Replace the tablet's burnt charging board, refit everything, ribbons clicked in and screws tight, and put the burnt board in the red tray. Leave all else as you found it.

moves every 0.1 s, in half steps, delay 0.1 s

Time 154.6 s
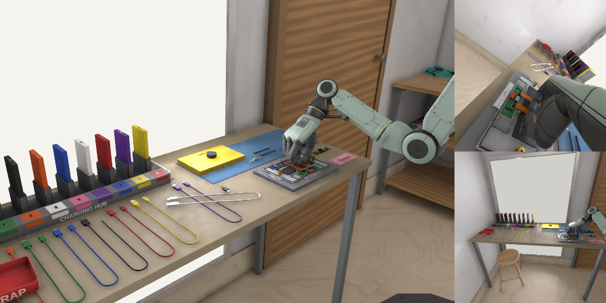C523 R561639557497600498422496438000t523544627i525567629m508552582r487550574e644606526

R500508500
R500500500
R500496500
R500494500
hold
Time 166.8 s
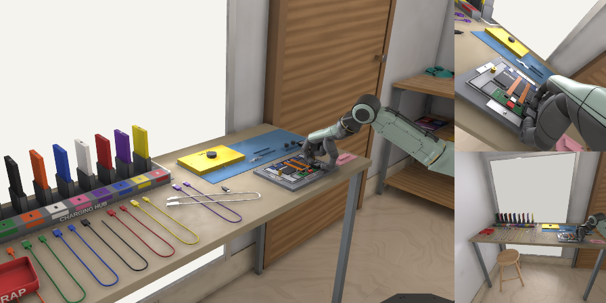C523 R576639555498600502433497574016t523531629i523579631m508554576r487551567e675612500

hold
Rt500501500
Rt500499500i500502499
R500496500t500497500i499506499m500499504r500499504
R500490500i499505500m500498508r500499506
R500484500i500502500m500498509r500499506
R499480503m500500507r500499506
R498478514m500500505r500499506
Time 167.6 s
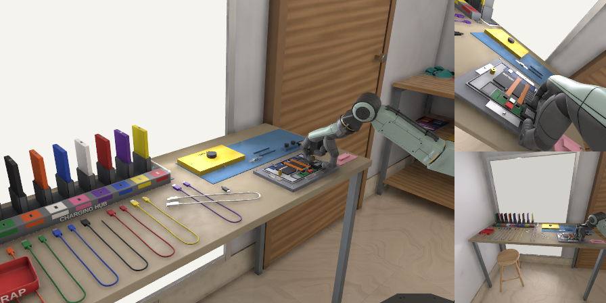C523 R576637555498600502433497574021t522528629i522585630m508552584r487550573e674612500

R498482528r500499505
R497490555m500500502
R495496579
R494498595
R493500602
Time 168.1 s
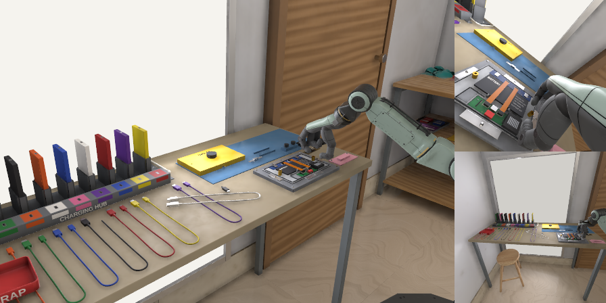C523 R576633566498600502433497574022t522528629i523585630m508552589r487549580e667612504

R495498606503502501500
R494498604
R493502602
R495504601
R495510588500502500500
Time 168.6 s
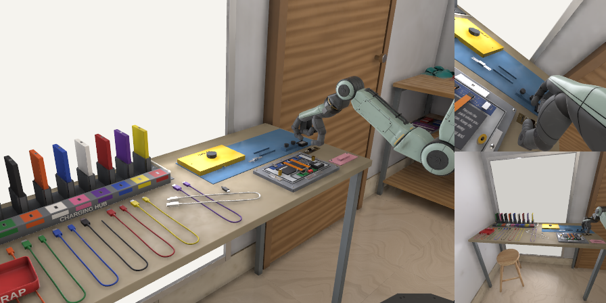C523 R574633595498600502433497575022t522528629i523585630m508552589r487549580e654610518

R495518570
R498522541
R500522518
R499518503
R497514499
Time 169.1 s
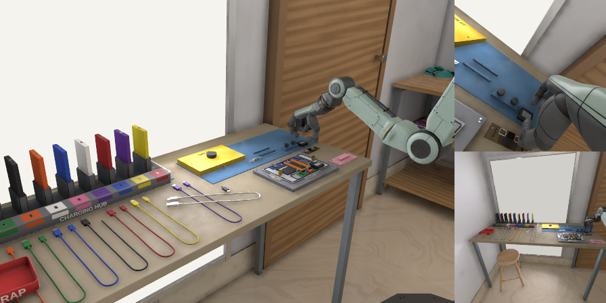C523 R573638611498600502434497575022t522528629i523585630m508552589r487549580e650607527

R499508498
hold
hold
hold
hold
R499502498
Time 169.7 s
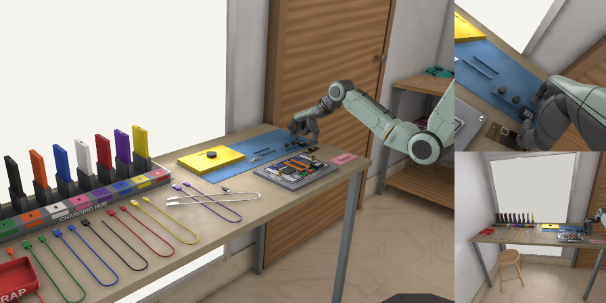C523 R573640611498600502434497575022t522528629i523585630m508552589r487549580e650608526

R499506498
R499510498
R500510500
R500508500
R500506500
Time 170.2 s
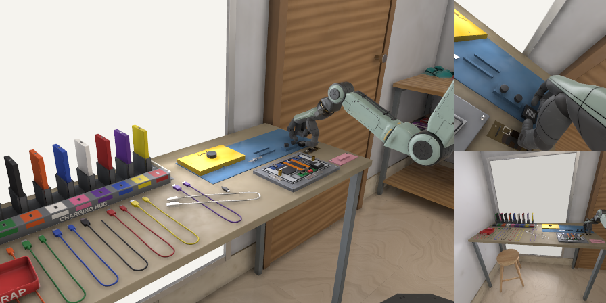C523 R573642611498600502434497575022t522528629i523585630m508552589r487549580e650608526

hold
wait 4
Rt500504500i500497500
Rt500505500i501495500
hold
Ri501495501
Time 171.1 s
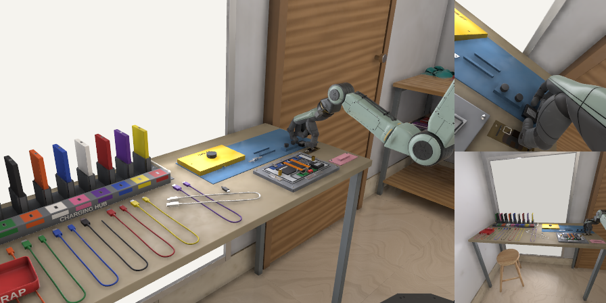C523 R573643611498600502434497575017t523531629i523582630m508552589r487549580e650608526

Rt500501500i500496501
Rt500502500i500495500
Rt500499499i500498499
Rt500502498i500497498m500500498r500500498
Rt500505498i501494497m500500496r500500496
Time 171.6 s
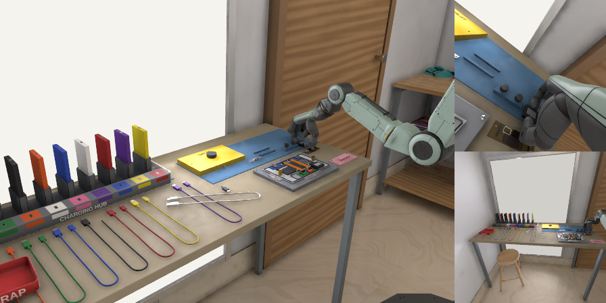C523 R573643611498600502434497575013t522532629i523577631m508552589r487549580e650608526

Rt500506498
Rt500507498i501492497m500500496r500500496
R500498500m500500496r500500497
R500496500m500500496r500500497
R500492500m500500496r500501497
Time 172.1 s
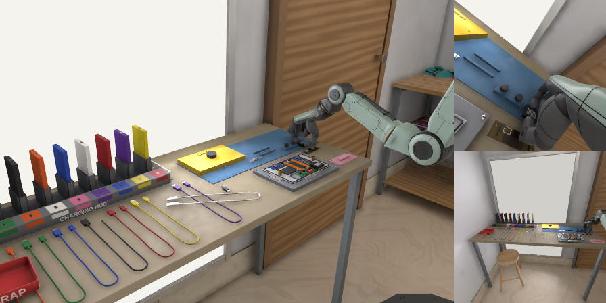C523 R573643611498600502434497575012t522534629i523577631m508552584r487549575e650608526

R499484498
R499478494m500500496r500501497
R496474479
R492472457m500501498r500501497
R486474433
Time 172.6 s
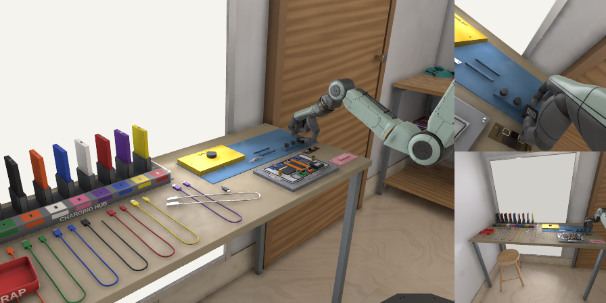C523 R572638609498600502434497575011t522534629i523577631m508552577r487550570e650608525

R481480413
R479488405
R479496401
R479500401
R479500401
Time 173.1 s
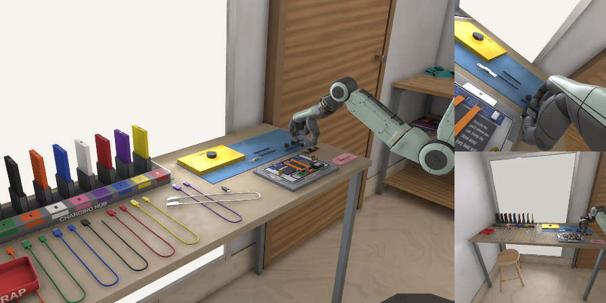C523 R567633586498600503434496575012t522534629i523577631m508553576r487551568e654610515

R478500399
R478502399
R479500401
R479500401
R480502407
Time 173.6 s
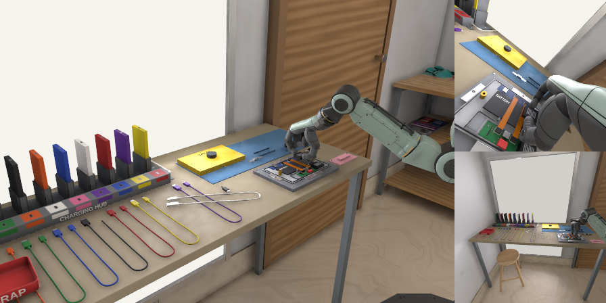C523 R562633560498600503434496575012t522534629i523577631m508553576r487551568e659612507

R481508418
R485510438
R493514463
R498514483
R499512494
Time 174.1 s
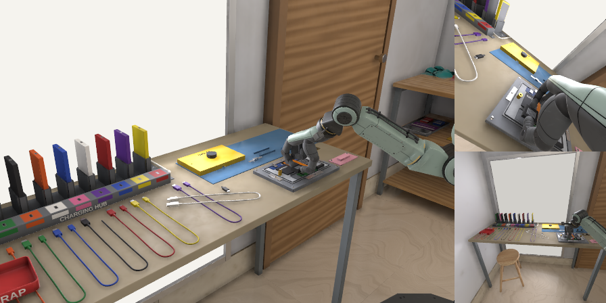C523 R557635538498600503434496575012t522534629i523577631m508553576r487551568e661612504

hold
R498502501
hold
hold
hold
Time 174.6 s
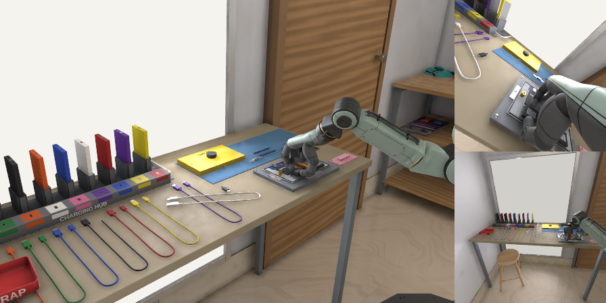C523 R557637537498600502434497575012t522534629i523577631m508553576r487551568e661612504

hold
R500502500
R502506499
R502506499
R500506500
R500506500
R502506499
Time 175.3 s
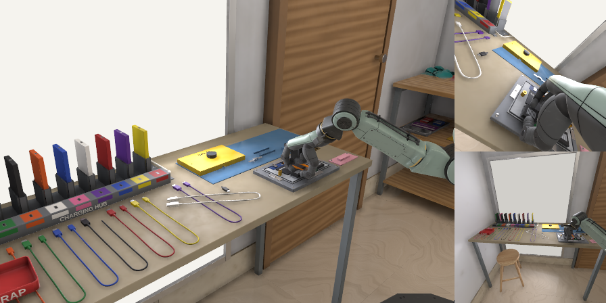C523 R557638537498600502434497575012t522534629i523577631m508553576r487551568e662612504

hold
R500502500
hold
hold
hold
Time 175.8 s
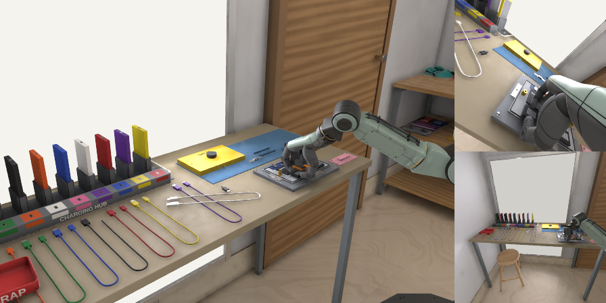C523 R557639537498600502434497575012t522534629i523577631m508553576r487551568e662612504

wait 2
R500502500500498500500t500503499i501496499
Rt499500500i500499500
Rt500499500i500501500
hold
Rt500498500i500501500
Ri500501500
Rt500498500i499502500
hold
Ri500502500
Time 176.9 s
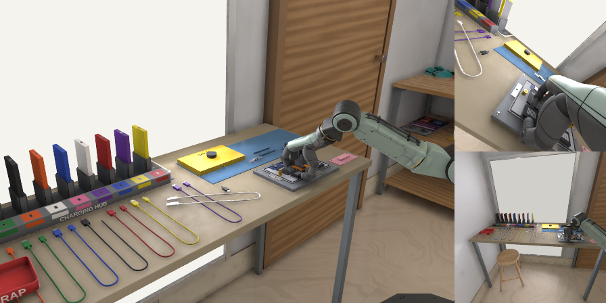C523 R557639537498600502433497575016t522531629i523579631m508553576r487551568e662612504

Rt500501500
hold
R500494500
R500488500
R498484501m500499504r500499504
R496480502m500499508r500499506
R490478512500502500500m500499509r500499506
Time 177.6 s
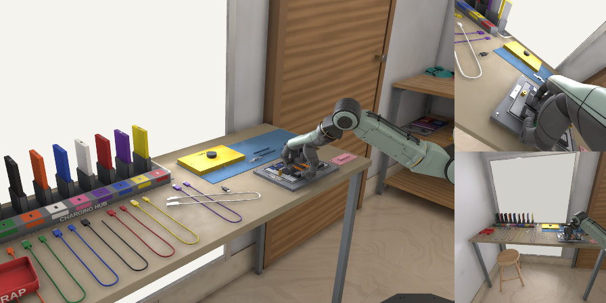C523 R557637537498600502433497575016t522532629i523581631m508553578r487550569e661612504

R479482524m500500507r500499507
R463492546m500500505r500499506
R445496564499502498500
R435498575499504498500
R431500580500506500500
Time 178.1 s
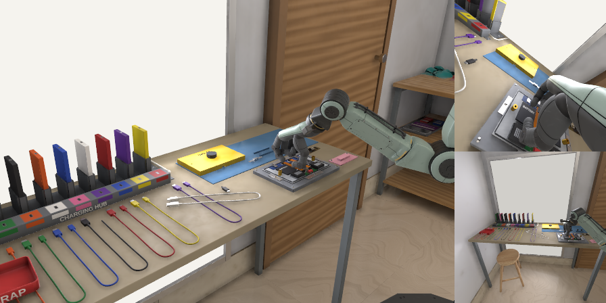C523 R549633547498600502434498575015t522532629i523581631m508552589r487549579e650610507

R431502582
R432504579500504500500
R439510571
R451518558501502502500
R469524536501502502500
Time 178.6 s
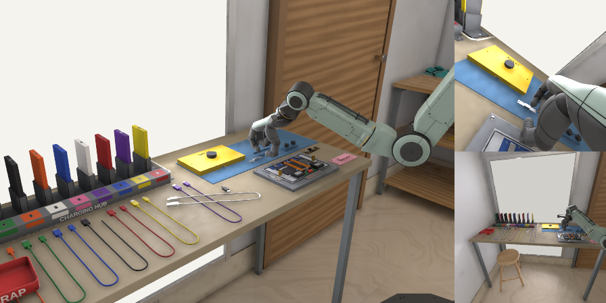C523 R531635568500600500437500578015t522532629i523581631m508552589r487549579e630603518

R486524516
R496520504
R500514500
R501508497
R499504498
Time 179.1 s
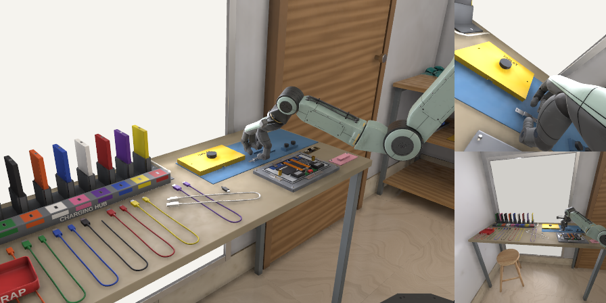C523 R526640574500600501438499579015t522532629i523581631m508552589r487549579e627601520

hold
hold
hold
R500504500t500504500i500496500
R499506498t500505500i500495500
R501508497500498500500i501495500
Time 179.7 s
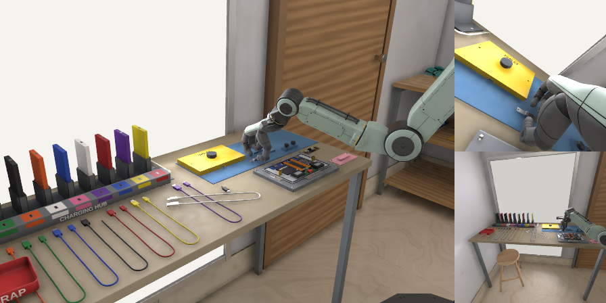C523 R526641574499600501438499579014t522533629i523580631m508552589r487549579e627601520

R499510498
R500508500t500501500i500498500
R500504500t500501500
hold
Rt500500499i500497499
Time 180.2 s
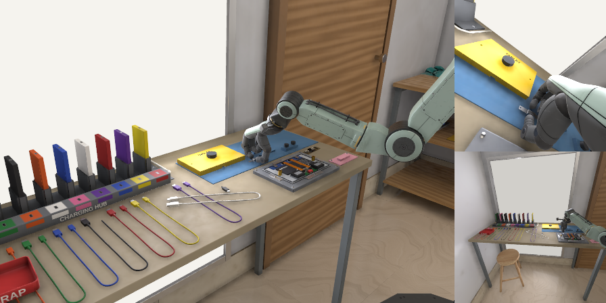C523 R526643573499600501437499578007t522537629i524574631m508552589r487549579e627602520

Ri500500499
Rt500501500i500501500
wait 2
Rt500502500i500497500
Rt500504500i500495500
Rt500504500
Rt500503500i501495500
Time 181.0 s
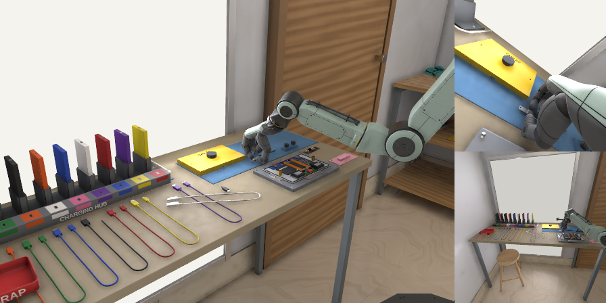C523 R526643573499600501437499578003t522540629i524572631m508552589r487549579e627602520

Rt500503500i501495500
Rt500503500i501495500
Rt500500499i500499499
Rt500503497i500497497m500500498r500500498
Rt501506496i501494496m500500496r500500496
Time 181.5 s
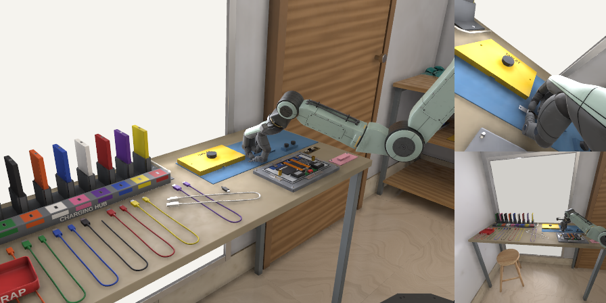C523 R526643573499600501437499578000t522543629i525567632m508552589r487549579e627602520

hold
Rt501507498i501493497m500500496r500500497
Rm500500496r500500497
R500496500m500500496r500500497
R500490500m500500496r500501497
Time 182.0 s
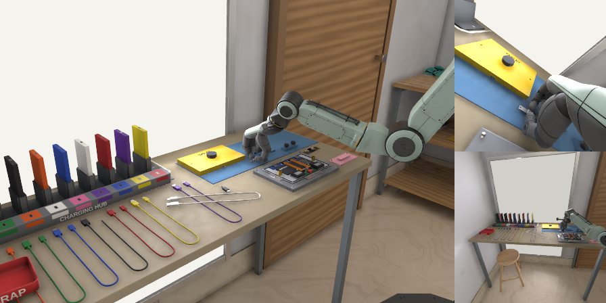C523 R526643573499600501437499578000t522543628i525567631m508552583r487549574e627602520

R502482499m500500496r500501497
R504476496
R520472486m500501497r500501497
R543470474
R563474461500502500500
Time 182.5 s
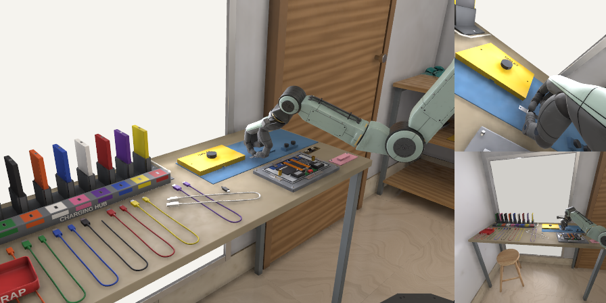C523 R528638572499600501437499578000t522544628i525567631m508553577r487550570e628602519

R579480451m500501499r499501499
R587488445499502498500
R590496443499502498500
R587502445499502498500
R579506451
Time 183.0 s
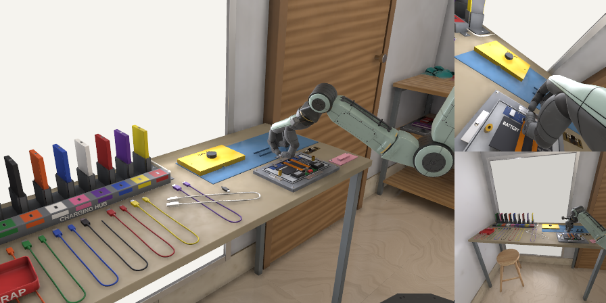C523 R549633559498600501439498579000t522544628i525567631m508554576r486551568e647609510

R559510461499502498500
R537516477
R517516489
R505514497
R502508499499500498500
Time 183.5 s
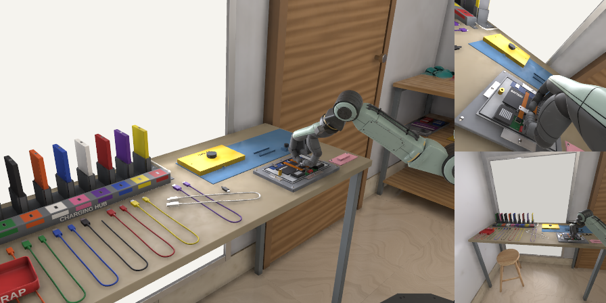C523 R563636550499600501440498580000t522544628i525567631m508554576r486551568e662612505

hold
hold
hold
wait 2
R500502500
R500504500500498500500
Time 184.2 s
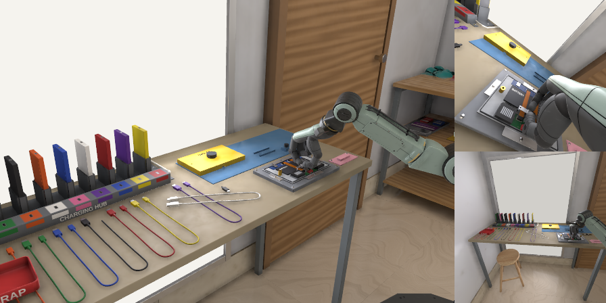C523 R563637550499600501440499580000t522544628i525567631m508554576r486551568e662612505

R500506500500496500500
R500506500
R500506500
R500506500
hold
